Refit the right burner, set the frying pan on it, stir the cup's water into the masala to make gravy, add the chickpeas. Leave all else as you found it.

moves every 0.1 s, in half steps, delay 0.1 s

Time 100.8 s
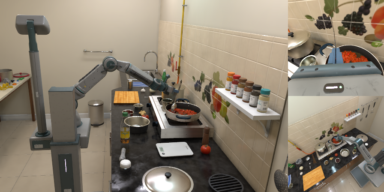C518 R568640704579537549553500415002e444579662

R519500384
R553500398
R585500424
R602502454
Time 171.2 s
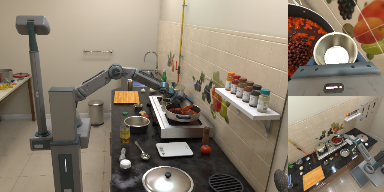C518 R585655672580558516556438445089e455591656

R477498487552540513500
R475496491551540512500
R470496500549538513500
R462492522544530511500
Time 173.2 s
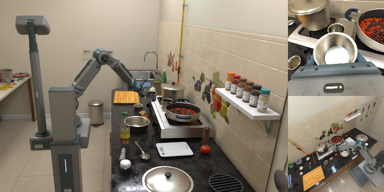C518 R521665735571560536546500411089e431570670

R392584522498490501500
R392584522501492502500
R392584522501492502500
R396584520500492500500
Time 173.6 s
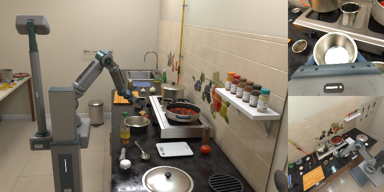C518 R499681740569560541551500414089e435574671

R402582519498492501500
R422574516500492500500
R446564510
R473558505
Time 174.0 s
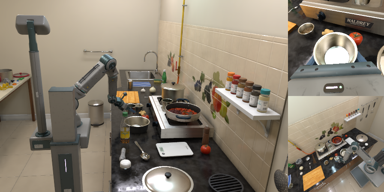C518 R480698744566560545556500417089e441583680

R488554504
R498546501
R500532500
R501516497
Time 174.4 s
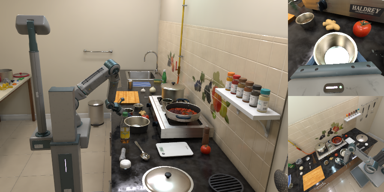C518 R476709745566560545556500417089e446593685

R500506500500500500521
hold
R500500500
hold
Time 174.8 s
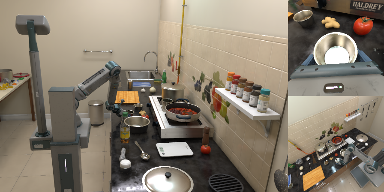C518 R476711745566560545556500417110e447595686

hold
hold
R486482490
R468464478
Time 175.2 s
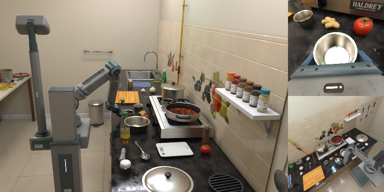C518 R476711745566560545556500417110e447595686

R457442470
R457432470
R462416475
R465406476
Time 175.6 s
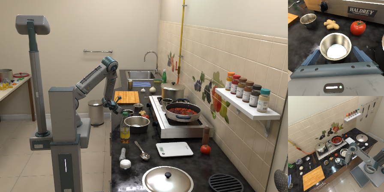C518 R469701740566560545557500418110e441585682

R467398476
R470400477
R476416483
R483440489
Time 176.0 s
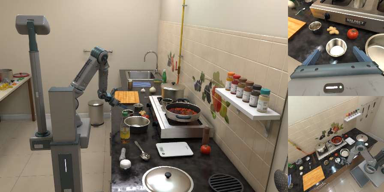C518 R462681735566560545557500418110e424566672

R491470496
hold
hold
hold
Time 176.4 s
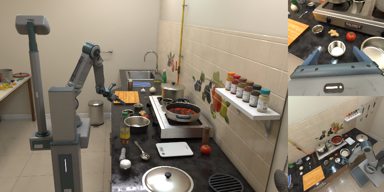C518 R460673734566560545556500417110e414560667

hold
hold
hold
hold
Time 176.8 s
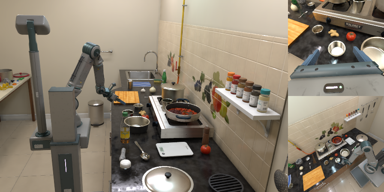C518 R460673734566560545556500417110e414560667

hold
hold
hold
hold
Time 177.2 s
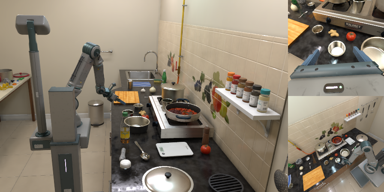C518 R460673734566560545556500417110e414560667

hold
hold
hold
hold
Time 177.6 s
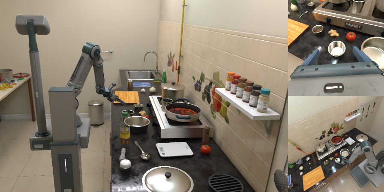C518 R460673734566560545556500417110e414560667

hold
hold
hold
hold
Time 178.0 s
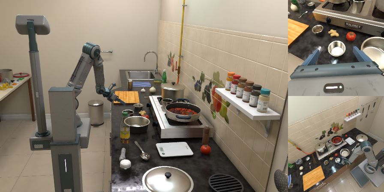C518 R460673734566560545556500417110e414560667

done
